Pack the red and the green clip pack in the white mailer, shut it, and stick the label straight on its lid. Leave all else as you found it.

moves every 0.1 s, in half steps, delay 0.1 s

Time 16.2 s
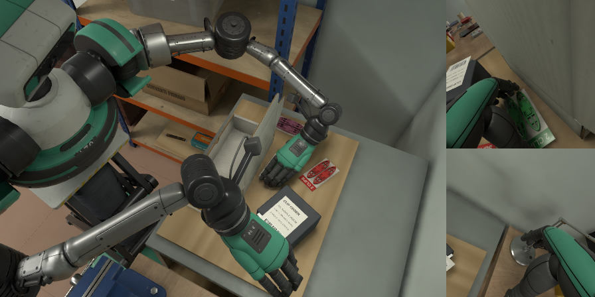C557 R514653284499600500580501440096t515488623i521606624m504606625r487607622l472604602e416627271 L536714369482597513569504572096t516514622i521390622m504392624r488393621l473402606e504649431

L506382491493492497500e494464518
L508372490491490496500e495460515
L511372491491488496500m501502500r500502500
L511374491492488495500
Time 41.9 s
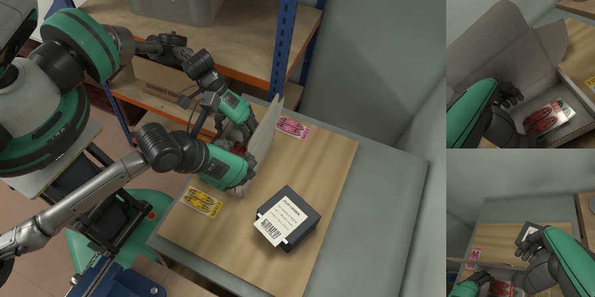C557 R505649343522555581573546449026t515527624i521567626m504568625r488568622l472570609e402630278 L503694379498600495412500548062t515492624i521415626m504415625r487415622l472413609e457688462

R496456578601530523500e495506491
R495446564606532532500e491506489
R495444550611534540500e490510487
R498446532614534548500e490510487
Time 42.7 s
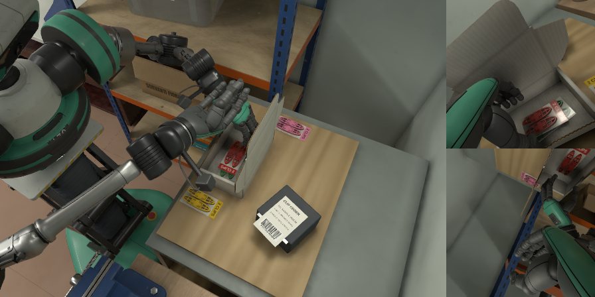C557 R508625356575452546513578561026t515527624i521567626m504568625r488568622l472570609e398632274 L503693379498600495412500548062t515492624i521415626m504415625r487415622l472413609e457689462

R537486454621534572500
R543496451617532569500
R542508449615534566500
R534524449612534565500
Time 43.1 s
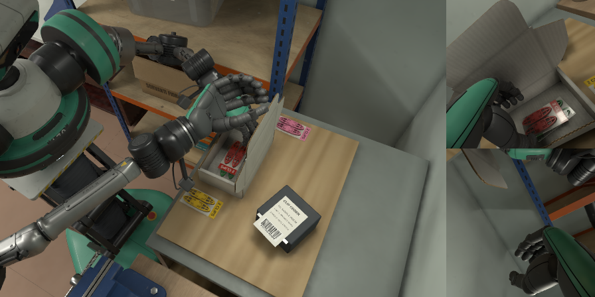C557 R518626343598485490511506599026t515527624i521567626m504568625r488568622l472570609e399632275 L503693379498600495412500548062t515492624i521415626m504415625r487415622l472413609e457689462

R525536452608534563500e507494507
R516548457605538560500e507490507
R509554464598540557500e508492509
R501560474593540553500e508494509 Le499498503
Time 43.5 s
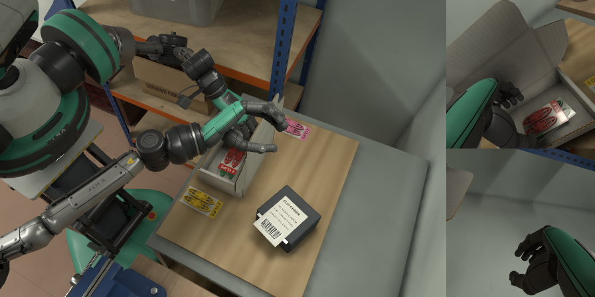C557 R522640332582552476554445564026t515527624i521567626m504568625r488568622l472570609e401630277 L503693379498600495412500548062t515492624i521415626m504415625r487415622l472413609e457689462

R493560481588540552500e506492510 Le501498502
R484562486580542550500e505492509 Le502502499
R479558492573542547500e506492510
R475556497565542545500e506494510
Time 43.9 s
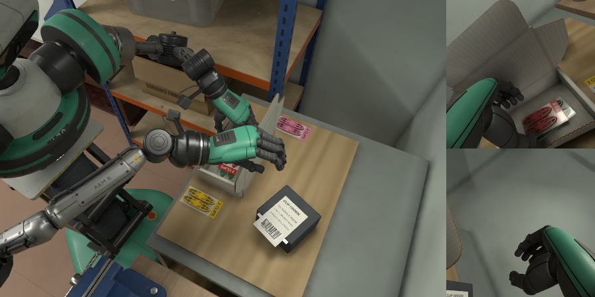C557 R517655330551586497586449507026t515527624i521567626m504568625r488568622l472570609e402629278 L503693379498600495412500548062t515492624i521415626m504415625r487415622l472413609e457688462

R471550502555540541500e505494509
R468544505549536538500e505492509
R471534506541534533500e505492509
R471530506535530530500e504494507
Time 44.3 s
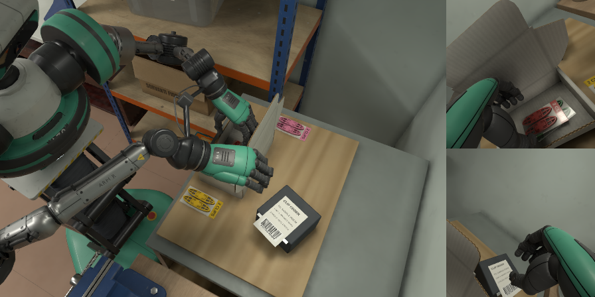C557 R510663331531594516593474473026t515527624i521567626m504568625r488568622l472570609e403628280 L503693379498600495412500548062t515492624i521415626m504415625r487415622l472413609e457688462

R474526507529526525500e503496505
R478520506522522521500e503496505
R483516506515516517500e506500506
R487508506512510512500e502496503
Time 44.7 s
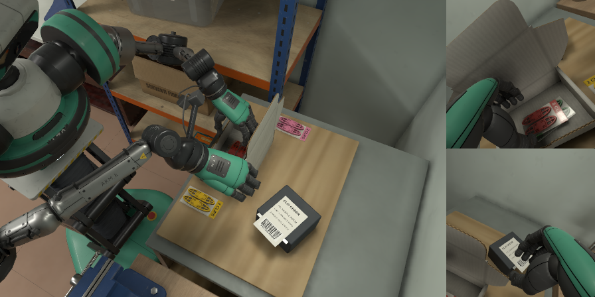C557 R505669333519594530589497454026t515527624i521567626m504568625r488568622l472570609e404627281 L503694379498600495412500548062t515492624i521415626m504415625r487415622l472413609e457688462

R492506502507506507500e501500502
R497498499
hold
hold
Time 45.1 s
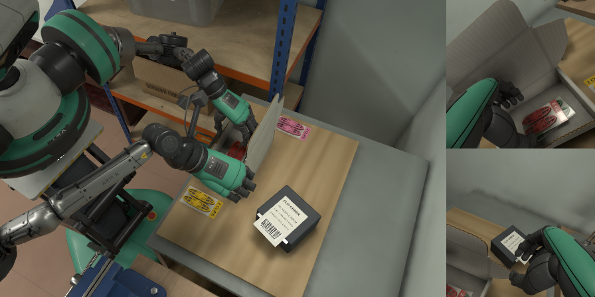C557 R504669334517593532588500452026t515527624i521567626m504568625r488568622l472570609e404627281 L503693379498600495412500548062t515492624i521415626m504415625r487415622l472413609e457689462

hold
L502486515497500502500t500497500i500501499m500503500r500503500l500502500
L505470532491500505500t500492500i500506499m500508500r500508500l500508500
L512448554485500507500t500488500i500511500m500512500r500512500l500511500
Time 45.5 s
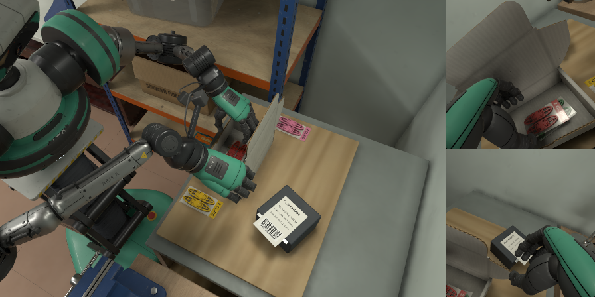C557 R504669334517593532588500452026t515527624i521567626m504568625r488568622l472570609e404627281 L504690382496600492412500548056t515489624i521417625m504418625r487418622l472416610e456688464

L520430572481500511500t500489500i500512500m500512500r500512500l500511500
R500500504 L536422579478500514500t500490500i500511500m500505500r500505500l500505500
R501502506 L552424578478500514500t500497500i500505500m500505500r500505500l500504500
R503506510 L574438560481500511500t500497500i500503500l500503500
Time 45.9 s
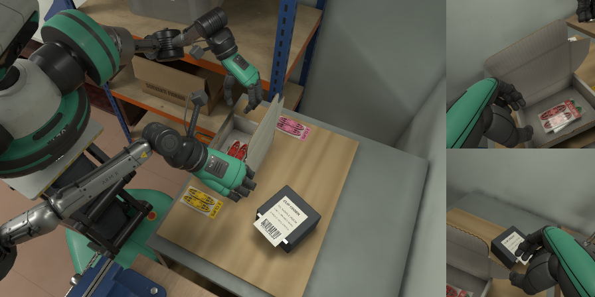C557 R504669334517593532588500452026t515527624i521567626m504568625r488568622l472570609e404627281 L511674398488596476412500548032t515477625i521430625m504429625r487429622l472426610e455687466

R506506513 L588456537485500509500t500498499m500502500
R507506515 L596482505490500506500t500492498i500505499m500502499e542460481
R505506516 L594502481t500499500i500501500m500501500e542466470
R505506511 L572510472t500495500i500502500m500501500
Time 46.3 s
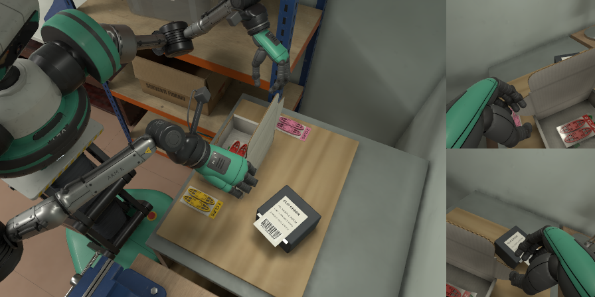C557 R505670338517593532588500452026t515527624i521567626m504568625r488568622l472570609e406627283 L530669400482593468413499548024t515472623i521434625m504432625r487431622l472429610e464679462

R501504506499500498500 L546512476t500503501i500498501m500499501
L521508485
L506502494
R498498501
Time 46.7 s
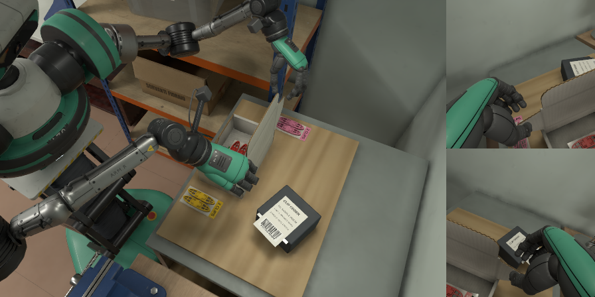C557 R506671338518593531588499452026t515527624i521567626m504568625r488568622l472570609e406627284 L537670397482593469412500548028t515474624i521432626m504431626r487431622l472429610e467677459

hold
hold
hold
R500512500t500505500i500494499m500496500r500495500l500495500 L500512500t500495500i500507500m500506500r500505500l500505500
R500528500 L500526500
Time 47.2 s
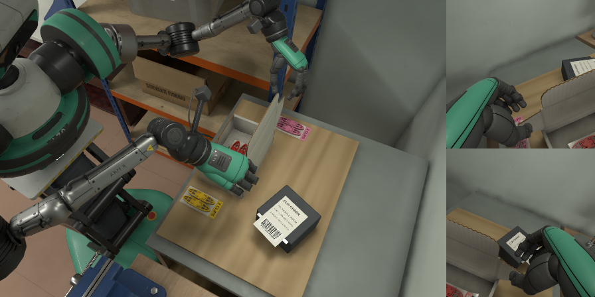C557 R506671338518593531588499452026t515527624i521567626m504568625r488568622l472570609e407627284 L537671397483593469412500548028t515474624i521432626m504431626r487431622l472429610e467678459

R500542500i500494500m500496500r500495500l500495500 L500540500t500495500i500507499m500506499r500506500l501506500
R499548498t500504500i500496500m500496500r500495500l500495500 L500546500t500496500i500507499m500506499r500506500l501506500
R499542498t500504500i500496500m500496500r500495500l500495500 L500538500t500496500i500506500m500505500r500506500l500506500
R500528500t500504500i500495500m500496500r500494500l500495500 L497526499500498500500t500496500m500504500r500506500l500506500
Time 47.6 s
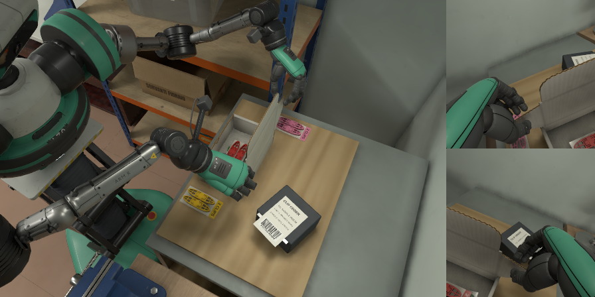C557 R506681338518593531588499452014t515533624i521560625m504562625r488561622l472562609e407632283 L537679397483593469412500548013t515468624i521442625m504440625r487439622l473437610e463682460

R498512501500502500500t500504500i500496500m500496500r500494500l500495500 L497512499500496500500t500496500i500505500m500505500r500506500l500506500
R497502502500508500500t500504500i500495500m500496500r500494500l500495500 L497504502500490500500t500496500i500506500m500505500r500506500l500506500
R493498504500522500500t500504500i500495500m500495500r500495500l501495500 L491498505500478500500t500495500m500505500r500505500l500506500
R489498509500538500500t500504500i500495500m500495500l501496500e512480523 L484498505500464500500t500495500i500501499m500505500
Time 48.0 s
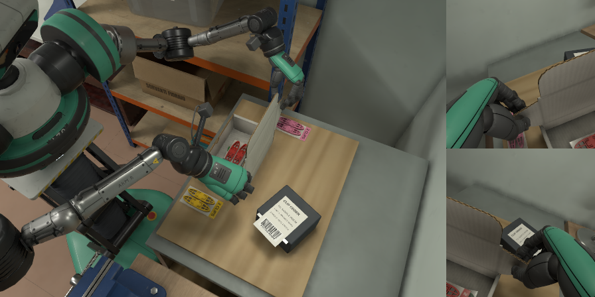C557 R505683338519593530585500448004t515537624i521554625m504557625r487553622l472556609e408632284 L537682397485593467409500543002t515464624i521447626m504446625r487447622l472444610e461683462

R485498514500552500500i500499500m500495500e521478539 L480498505500450500500t500498500i500504499m500501500r500504500l500504499
R483500518500558500500t501503499i500498499m500500499r500497500l500497500e528482551 L477500505500440500500t501494497i499505498m500501498r500505500l500504499
R483500522502560499500t502508497i500497498m500499498e529486555 L475500501498440501500t502489496i499505498m500503498
R487500524503558498500t503512496i499495498m500497498r500497499l500498500e531496558 L475498497498442504500t503487495i499505498m500504498r501505498
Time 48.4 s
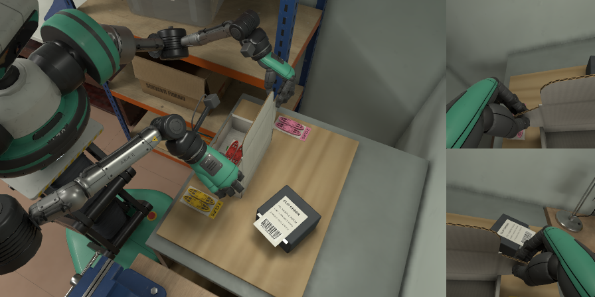C557 R503683341529593521559500420001t514538625i521552625m504556626r487552623l473552609e413628293 L533682399498593464400500505000t514463625i521450625m504446625r486449623l472450609e457686465

R491498527506550499500i499494498m500494497e530522550 L474498492494450506500r502506497
R493500530511542498500t504509497m501491496e530544538 L475498490491458508500i500506498r502506497
R495502534516532495500t506507497i500493497e523546526 L472500484487468510500t503490497i500509497m501504498
R497500534519526493500r500501501 L471498480484474512500t501491497r500501500
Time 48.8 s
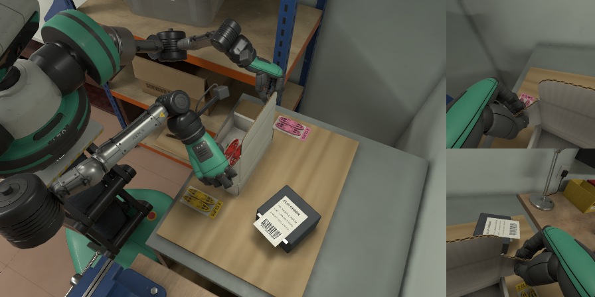C557 R501683346538591515525505403000t512542623i521553626m504559626r487548621l473551609e419635301 L528682397509591459406494467000t517460624i522444627m504448625r488454621l472451609e457688463

R501500537521522492500t506507498 L471500475482480513500t499493498
R506500541521520492500 L471502471485482514500e508502486
R514500543519516493500t503505499m500492497r499505502 L474502465487486513500t494492497r500501500e512488497
R515502540516512495500t500502499r498511505 L478502464487490513500e513482502
